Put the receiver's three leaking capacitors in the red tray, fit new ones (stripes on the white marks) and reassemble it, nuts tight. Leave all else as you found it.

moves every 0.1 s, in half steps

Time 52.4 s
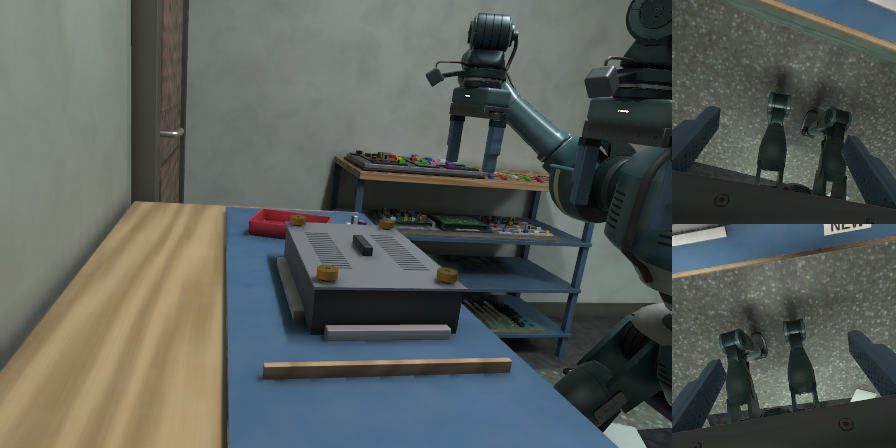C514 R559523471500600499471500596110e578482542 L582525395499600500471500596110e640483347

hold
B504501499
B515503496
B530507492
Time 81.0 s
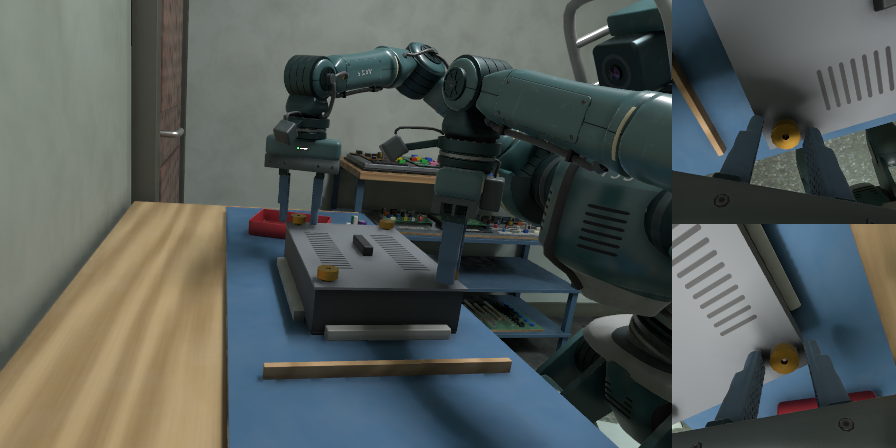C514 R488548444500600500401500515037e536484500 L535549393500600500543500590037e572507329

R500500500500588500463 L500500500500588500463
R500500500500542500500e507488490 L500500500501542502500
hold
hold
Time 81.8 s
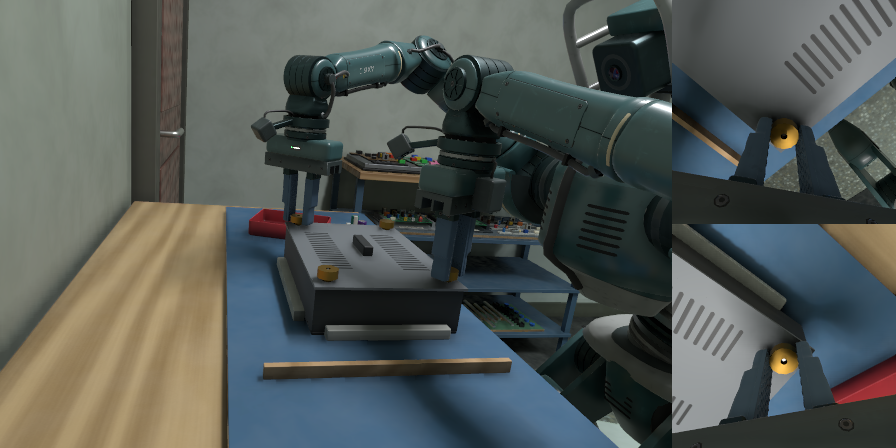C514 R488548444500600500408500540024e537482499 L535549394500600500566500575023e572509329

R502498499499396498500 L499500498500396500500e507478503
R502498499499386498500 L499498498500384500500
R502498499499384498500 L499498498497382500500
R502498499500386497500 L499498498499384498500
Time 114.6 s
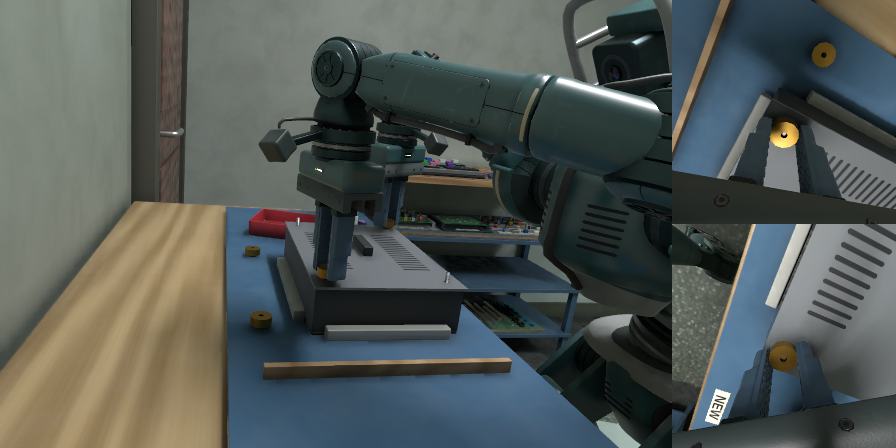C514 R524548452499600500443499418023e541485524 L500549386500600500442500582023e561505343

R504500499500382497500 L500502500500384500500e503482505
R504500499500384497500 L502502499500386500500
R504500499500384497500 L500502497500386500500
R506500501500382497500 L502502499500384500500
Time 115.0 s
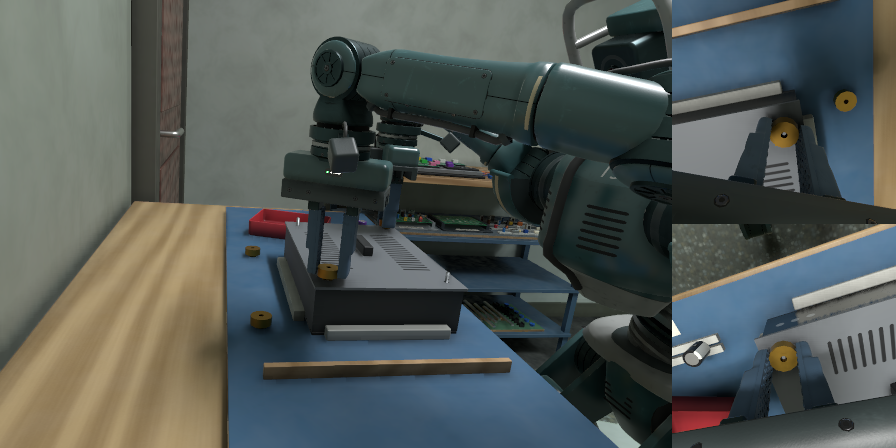C514 R523548452499600499525500403023e538491525 L500548386500600500400500510023e562502344

R506500501500382497500e488524504 L502502499500382500500
R504500502500384497500 L502502499500384500500
R504500502500384497500 L502502499500386500500
R504500502500382497500 L503502498500384500500e505484504
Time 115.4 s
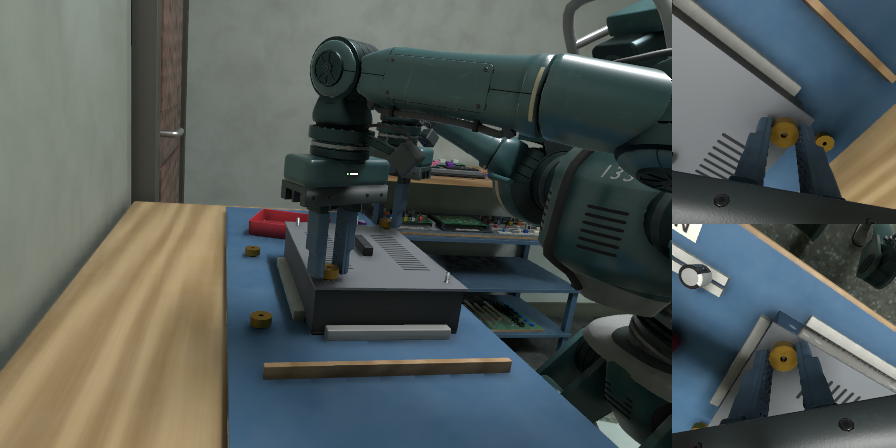C514 R524548451499600499589500455023e535497526 L499548386500600500428500431023e563499344

R504500502502384499500e490520500 L503502498500384500500
R504500502502382499500 L504504499499384498500
R502500503502384499500 L504504499499386498500
R502500503502384499500e493516497 L504504499500386497500
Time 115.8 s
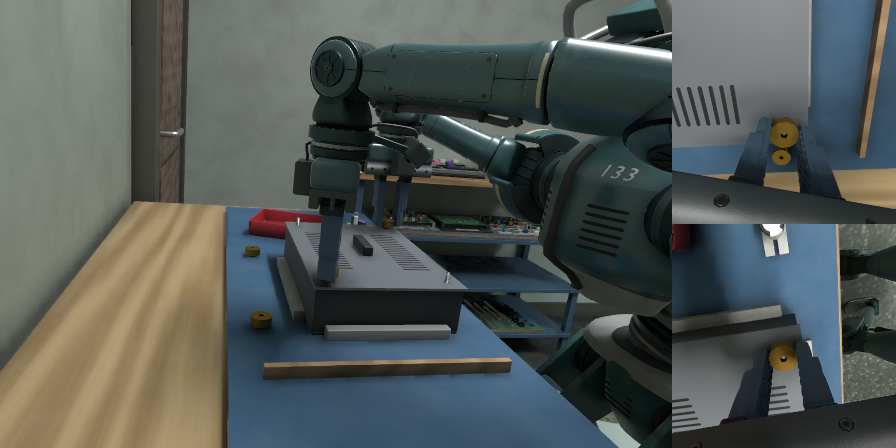C514 R524548451500600499592501539023e533502526 L499548385499600500506500400023e564496346

R501500502502382499500 L504504499500384497500
R501500502502384499500 L504504499499386498500
R501500502502384499500 L506504501499386498500e507478510
R501500502502386499500 L506504501500386497500
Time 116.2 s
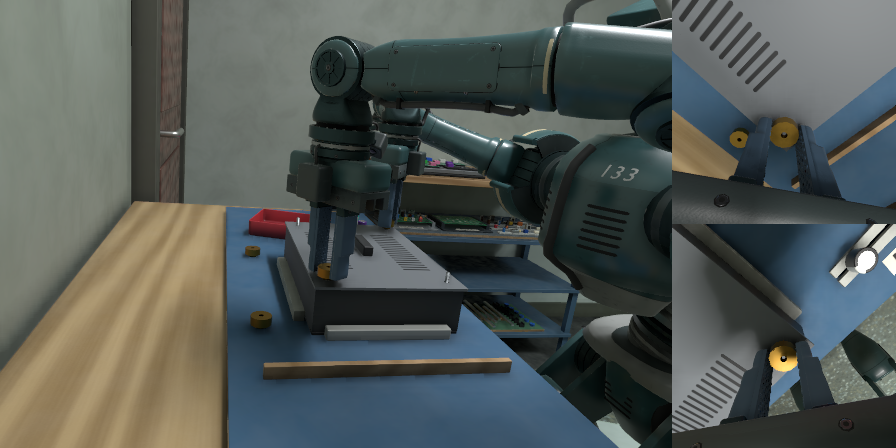C514 R524548452500600500530500595023e531506525 L499548385499600500579501439023e565492347

R500500500500386500500 L504504502500386497500
R500500500500386500500e495516496 L504504502499386498500
R500500500500384500500 L504506502499384498500
R500500500500386500500 L504506502500386497500e504478517
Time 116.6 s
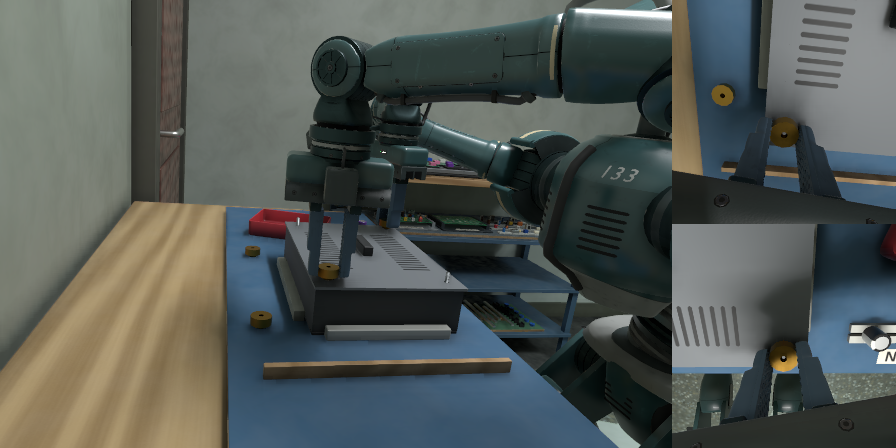C514 R524548452500600500448500585023e530510525 L499548385499600500598501520023e566488350

R500500497500384500500 L504506502500386497500
R500500497500392500500 L504506502499392498500
R500500497500432500500 L503506500500432497500
hold
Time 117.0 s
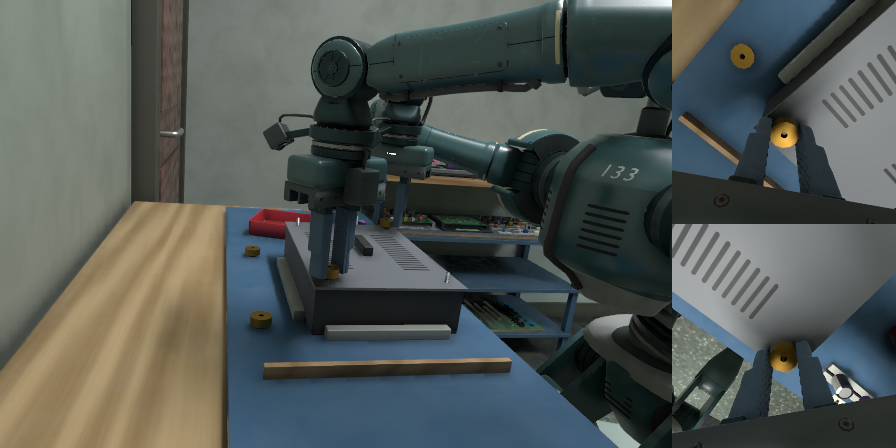C514 R524548452499600500408499539023e528514524 L500548385499600500568501573023e567484353

hold
hold
R500500497500500500510 L503506500500500497510
R500500497500500500507 L503506500500500497507
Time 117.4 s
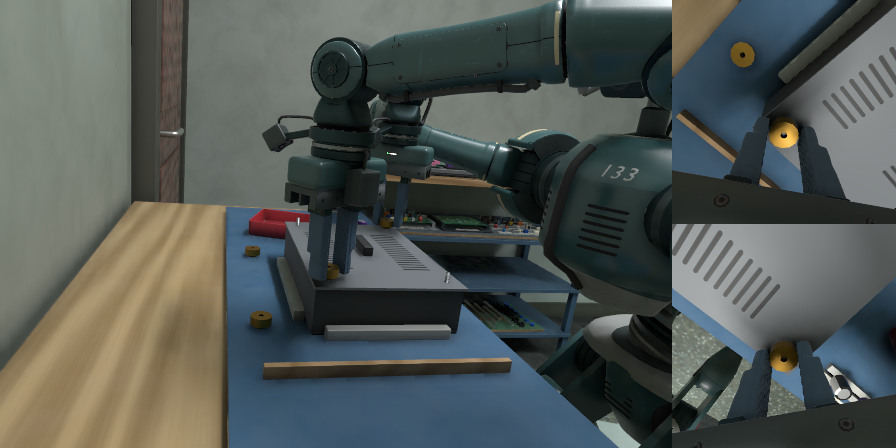C514 R524548452499600500407499538029e528514524 L500549385500600500567500574032e567484353

hold
L501500502500502500500
R500500500500526500507 L500498500500528500507
R500500500500572500500e505484504 L500498500500572500500
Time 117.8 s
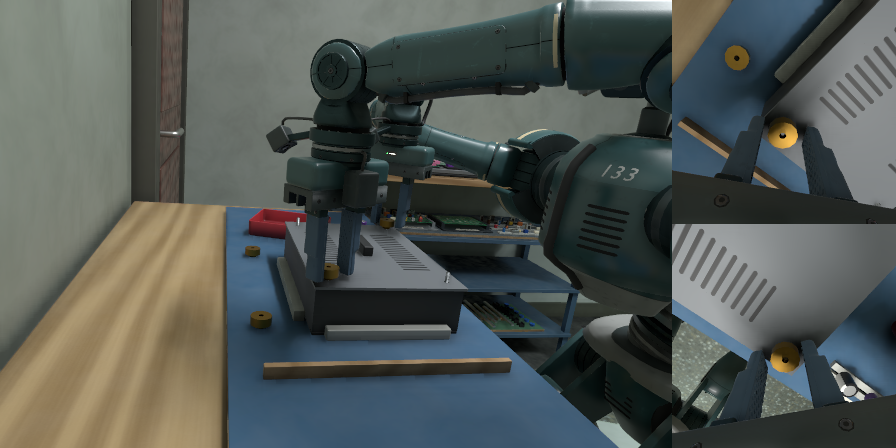C514 R524548452500600500414500551037e528513524 L500549385500600500578500562037e567484353

R500500500500604500500 L500500500501602502500
R500500500500612500500 L498500501501612502500
R500500500500614500500e507480507 L498500501500614500500
R500500500500614500500 L500500500500614500500
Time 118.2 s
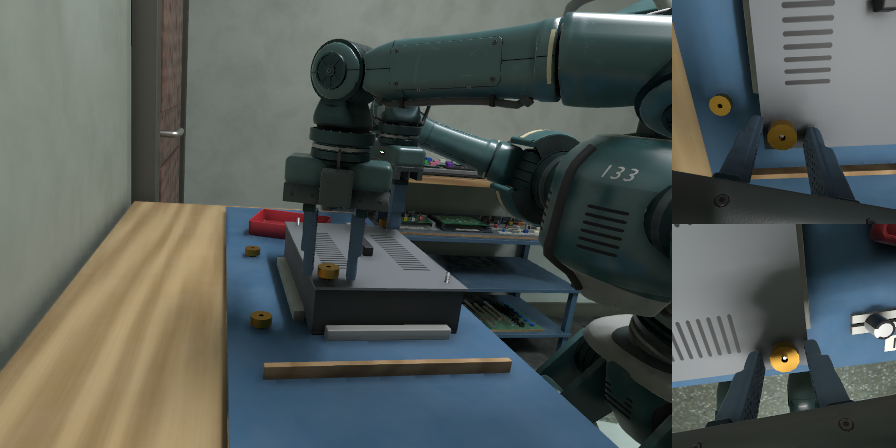C514 R524548452500600500481500598037e530509525 L500549386500600500599500483037e566489349

R501500502500616500500 L500500500502616499500
R500500500500614500500e508480504 L499500498502614499500e496514491
R500500500500614500500 L500500500501614502500
R500500500500614500500 L500500500501614502500
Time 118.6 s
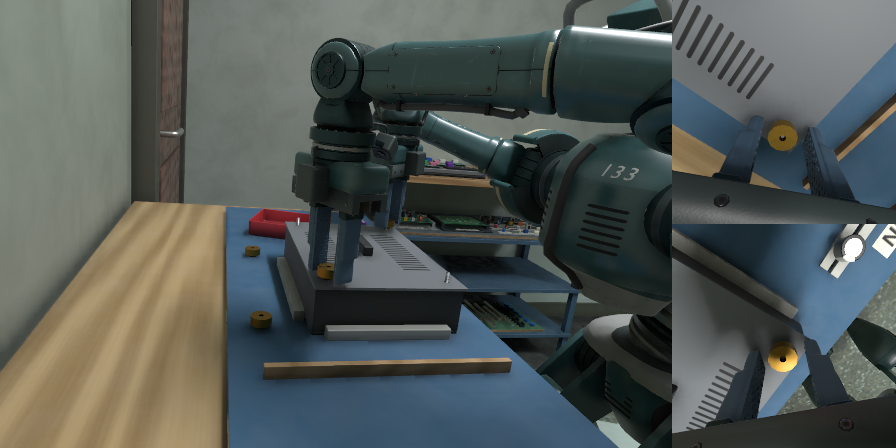C514 R524548452500600500562500578037e531505525 L500549385500600500552500415037e565492347

R500500500500616500500e508480501 L500500500500616500500
R498500501500614500500 L500500500500614500500
R500500500500614500500 L500498500501616502500
R500500500501616502500e510476500 L500500500500616500500
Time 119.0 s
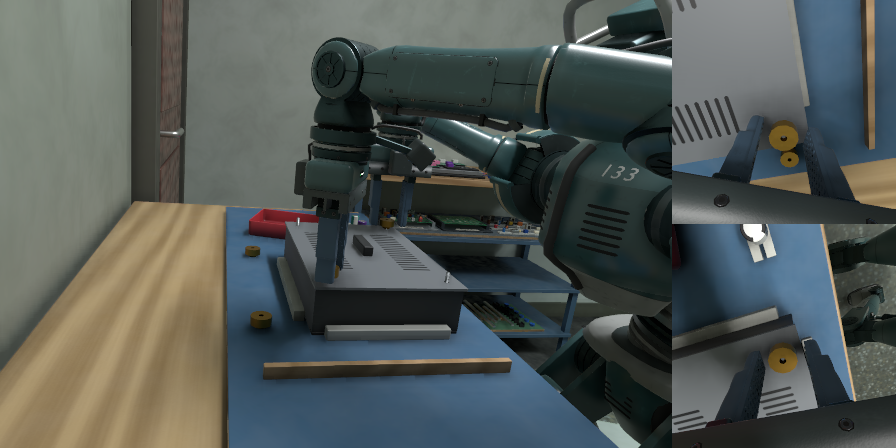C514 R524548452500600500600500504037e533501526 L500549385500600500468500405037e564497345

R500500500503614500500 L500500500500614500500
R501498502500614500500 L500500500500612500500e496510498
R500500500500616500500 L500500500500616500500
R500500500500614500500e513474498 L498500501502614499500
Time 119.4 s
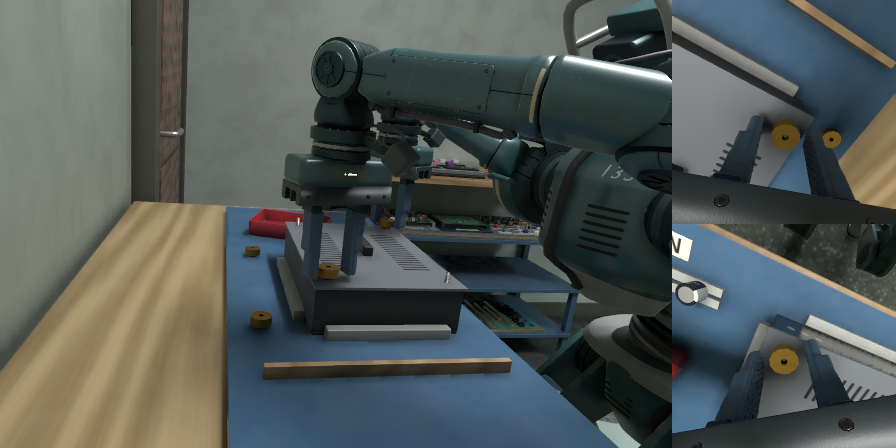C514 R524548452500600500568500427037e535496526 L500549386500600500408500461037e563500344

R499500498500614500500 L500500500502614499500
R500500500501614502500 L500500500500614500500
R501500502501614502500e514472495 L500500500500614500500e498508497
R500500500500614500500 L499500498500616500500
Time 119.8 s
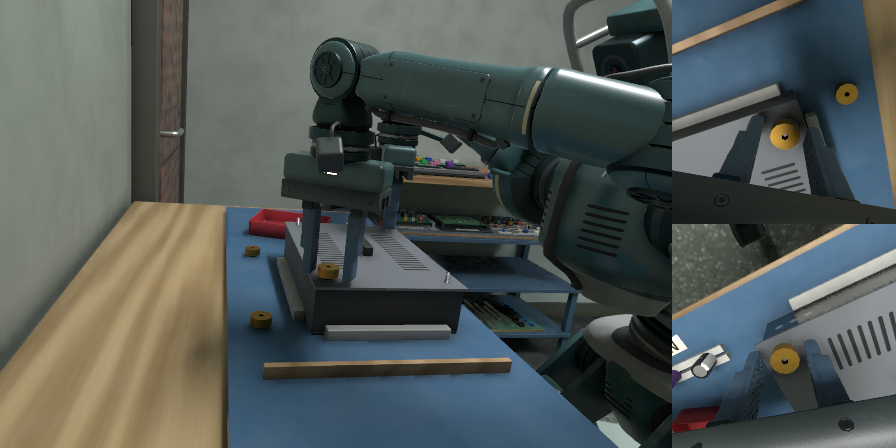C514 R524548452500600500489500401037e538490525 L500549385500600500411500545037e562503344

R500500500500614500500 L500498500501614502500
R500500500500614500500e517472493 L500502500500614500500
R500500500500614500500 L500500500500614500500
R500500500503614500500 L500500500500614500500
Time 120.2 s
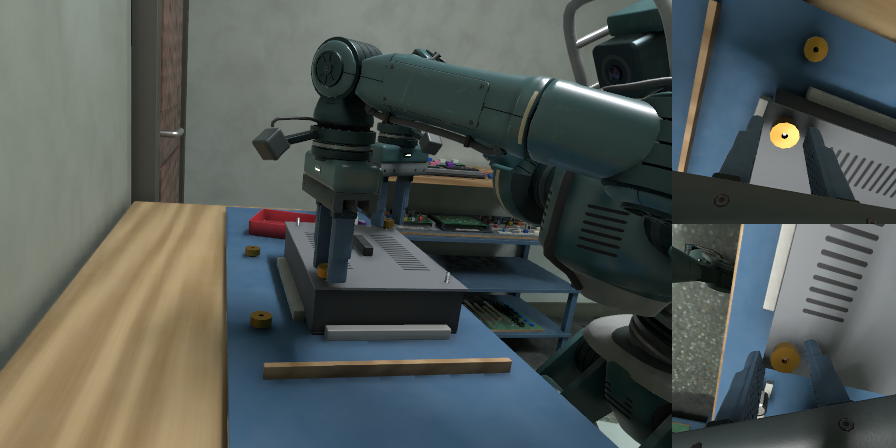C514 R524548452500600500418500443037e542484524 L500549385500600500475500597037e561505343

R500500500502614499500 L500500500500614500500e498502501
R500498500500614500500e524466488 L500500500500614500500
R500498503501588502463 L498498501500588500463
R500500500501544502500 L500500500500544500500
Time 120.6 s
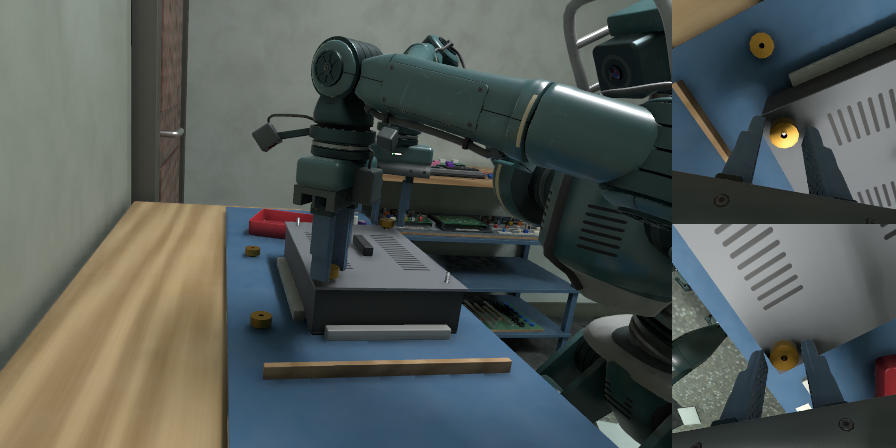C514 R524547452500600500401500511027e546478522 L500549385500600500545500589030e561506343

hold
hold
L500500500500500500500
hold
R500500500499474498500 L500500500500474500500
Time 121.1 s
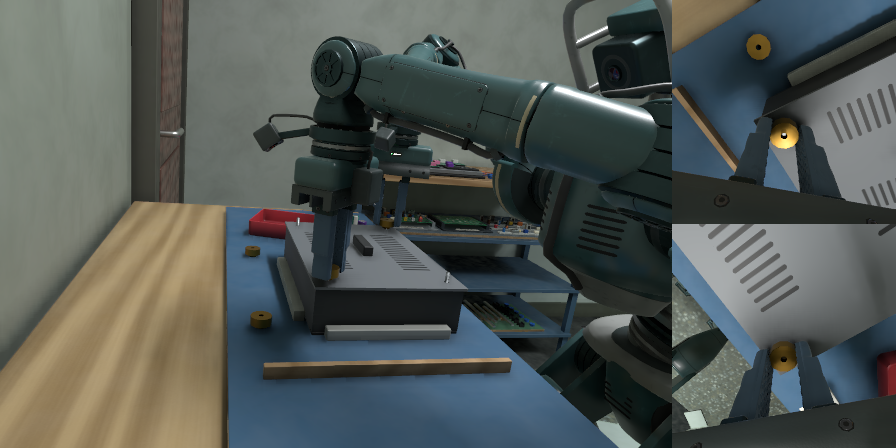C514 R524547452499600500401499512022e546477521 L500549385500600500546500589023e561507343

R500500500499428498500 L500500500500428500500
R502500499499396498500 L500500500500398500500
R502500499499386498500 L500500500500386500500
R503500500499386498500 L500500500500384500500
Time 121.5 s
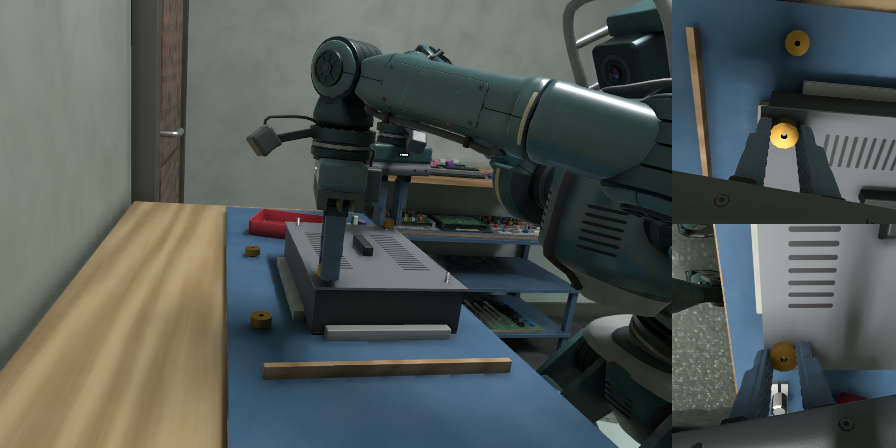C514 R524547452499600500415499448022e542483524 L500549385500600500481500598023e561506343

R503500500499386498500e485526506 L500500500500386500500
R503500500500386497500 L500500500500386500500e504486502
R503500500500384497500 L502500499500384500500
R503500500500386497500 L502502499500386500500
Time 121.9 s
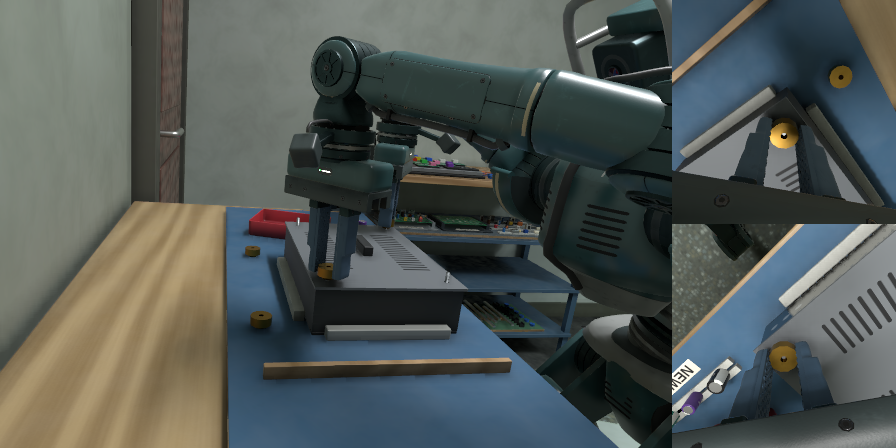C514 R524547452500600500483500401022e539489525 L500548386500600500414500550023e562503343

R503500500499384498500 L502502499500384500500
R503500500499384498500e488524504 L502502499500384500500e503484505
R503500500502386499500 L502502499500386500500
R504500502499386498500 L502502499500386500500
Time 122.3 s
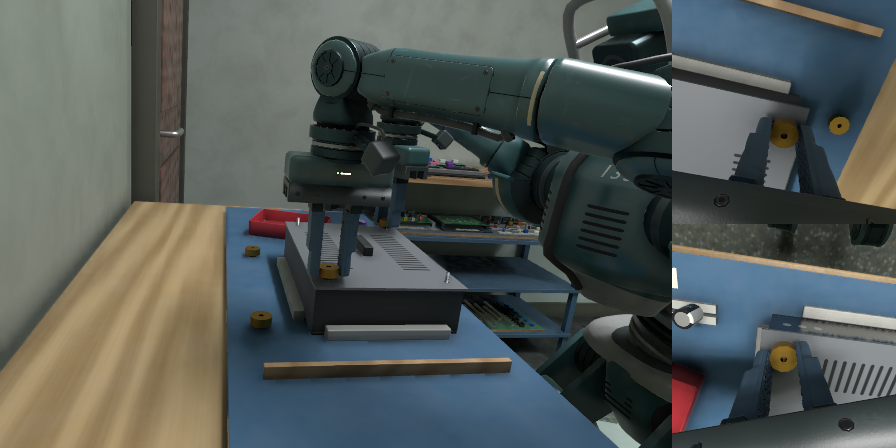C514 R524547451499600500563500423022e536494525 L500548386500600500405500467023e563500344

R504500502500384497500 L502502499500384500500
R504500502502384499500e490520500 L502502499500384500500
R504500502500386497500 L502502499499386498500
R503500500500386497500 L503502500499386498500e506480508
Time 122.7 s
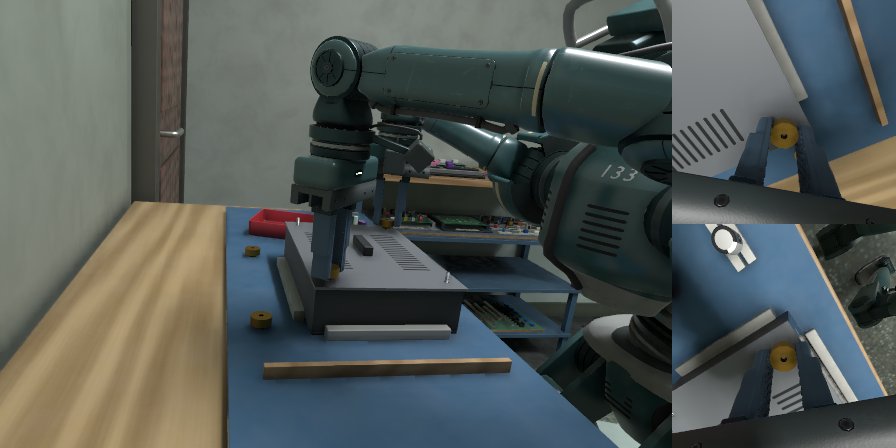C514 R524547451500600500600500498022e533500526 L499548385500600500464500407023e563498345

R501500502502386499500 L503502500500386500500
R501500502502384499500e492518499 L503502500500384500500
R501500502500386497500 L503504500499384498500
R501500502500386497500 L503504500499386498500
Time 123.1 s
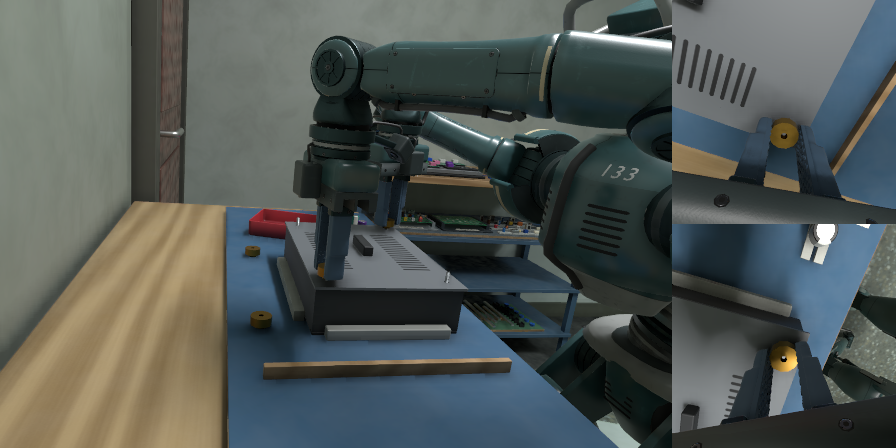C514 R524547452500600500567500574022e532504525 L499548385499600500547500412023e564493346

R501500502502384499500 L503504500499386498500
R500500500500384500500e495514496 L503504500499384498500e506480513
R500500500500386500500 L503504500499386498500
R500500500500386500500 L503504500499386498500
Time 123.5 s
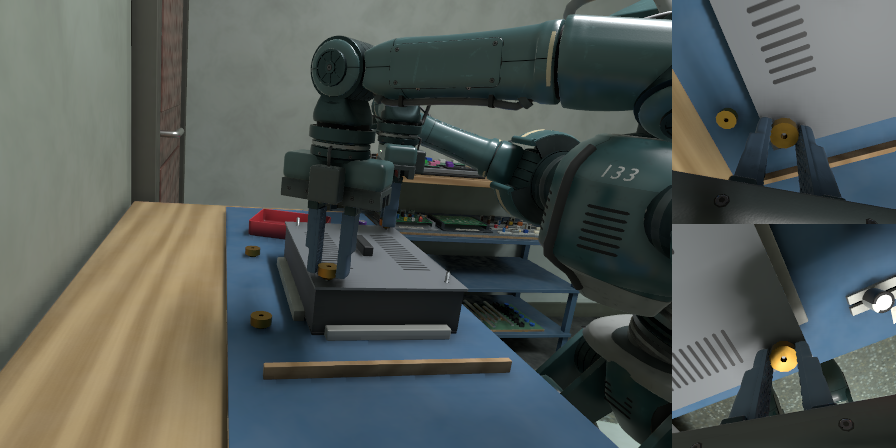C514 R524547452500600500487500599022e530508525 L499548385499600500597501478023e566489349

R500500500500386500500 L503504500499386498500
R502500499500386500500e495514496 L503504500499388498500
R502500499500384500500 L503506500499386498500
R502500499500412500500 L503506500500412497500
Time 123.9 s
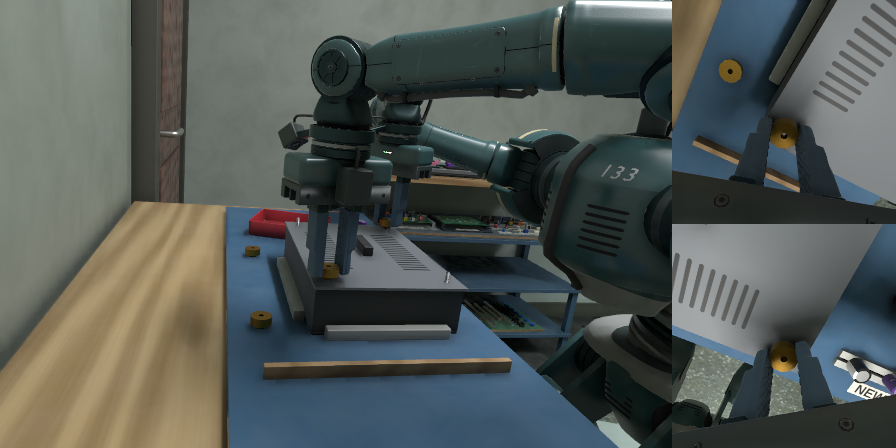C514 R524547452499600500417500555022e529512524 L499548385499600500581501559023e567485351

R502500499500456500500 L503506500500456497500
hold
hold
R502500499500500500510 L503506500500500497510
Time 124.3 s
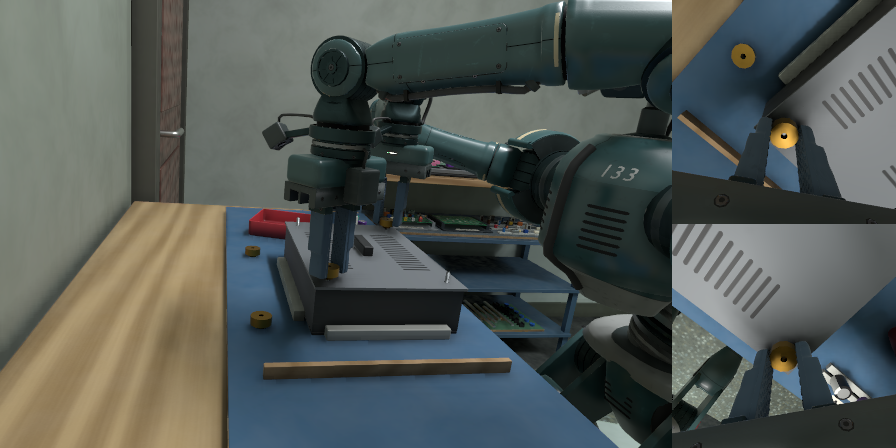C514 R524547452499600500408499538022e528513524 L499548385499600500568501574023e567484352

R502500499500500500508 L503506500500500497507
hold
R500500500500502500500 L501498502500502500500
R500500500500510500507 L500498500500508500507
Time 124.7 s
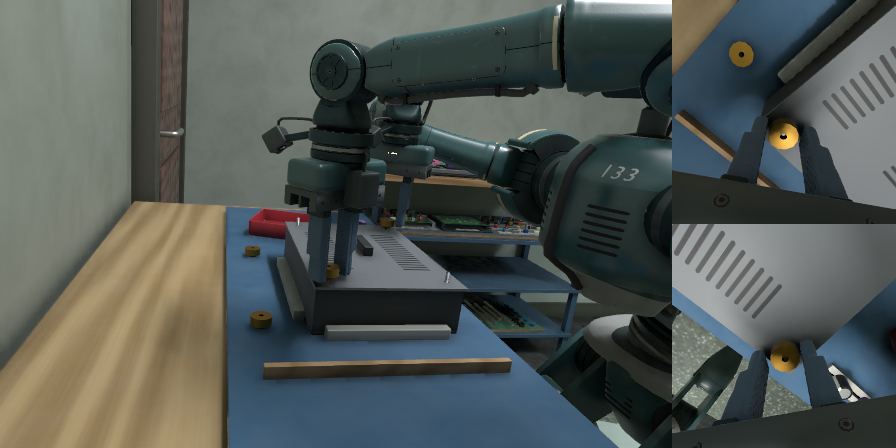C514 R524547452499600500408499538030e528513524 L500549385500600500568500574030e567485352

R500500500500548500500 L500498500500542500500
R500500500500590500500e505482504 L500500500500580500500e497510492
R500500500500610500500 L500500500501598502500
R500500500500614500500 L500500500501600502500
